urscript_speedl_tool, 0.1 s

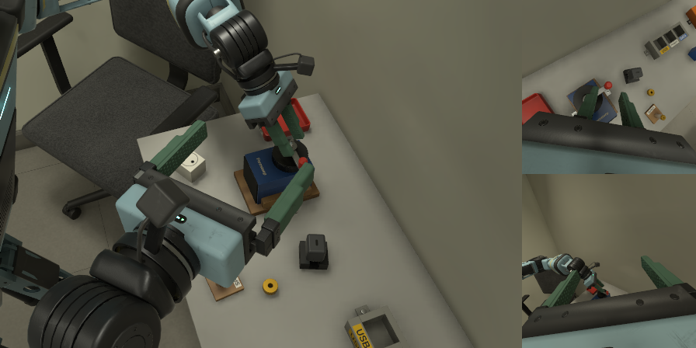R 3 388 302, 52 7 85, 85 -12 -51, 110. L 84 703 582, 47 84 -29, -43 -7 -90, 37. Base. Camera 884, 3 81 59, 100 -4 0

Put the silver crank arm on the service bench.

speedl(in_tool([0.000, 0.000, 0.000, 0.00, 0.00, 0.00]), a=5) # right
rq_move(0) # right
speedl(in_tool([-0.062, -0.101, 0.031, 0.01, 0.12, 0.26]), a=5) # left
rq_move(169) # left
set_base([0.000, 0.000, 0.00])
